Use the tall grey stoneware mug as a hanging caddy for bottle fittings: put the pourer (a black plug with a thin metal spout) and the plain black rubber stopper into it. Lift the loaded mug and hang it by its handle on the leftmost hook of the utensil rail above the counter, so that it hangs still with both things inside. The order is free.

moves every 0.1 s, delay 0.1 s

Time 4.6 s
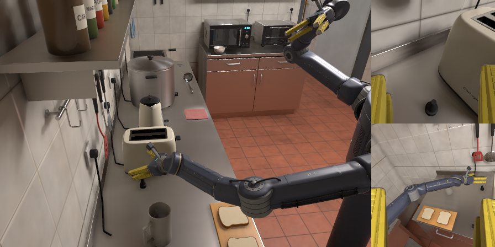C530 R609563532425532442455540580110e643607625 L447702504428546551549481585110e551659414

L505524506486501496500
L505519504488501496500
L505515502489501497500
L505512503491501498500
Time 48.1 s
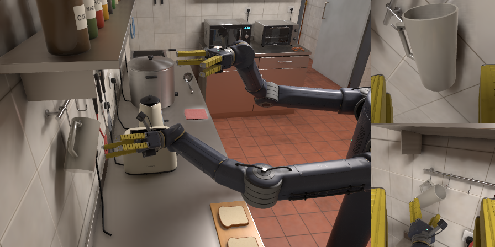C530 R499574474418497443443500582110e591636552 L444626430418482446448563558110e551640399

L536505513
L526503509
L517502506
L509500504
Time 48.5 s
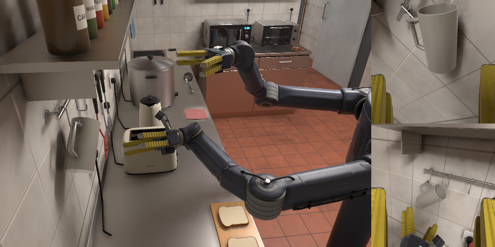C530 R499574474418497443443500582110e591636552 L456627435418481446448563558110e552644395

hold
L500501501500500500500
hold
hold
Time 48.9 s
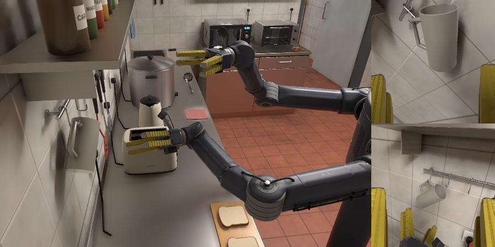C530 R499574474418497443443500582110e591636552 L457627435418481446448562558110e552644395

hold
hold
hold
hold
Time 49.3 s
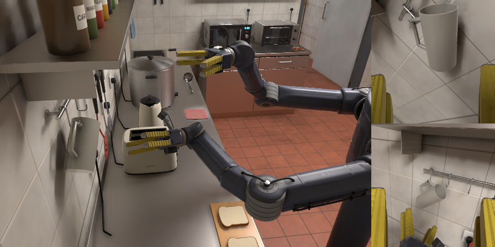C530 R499574474418497443443500582110e591636552 L457627435418481446448562558110e552644395

hold
hold
hold
hold
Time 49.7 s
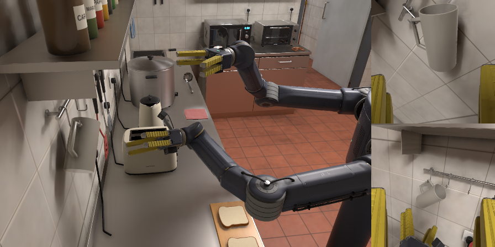C530 R499574474418497443443500582110e591636552 L457627435418481446448562558110e552644395

done
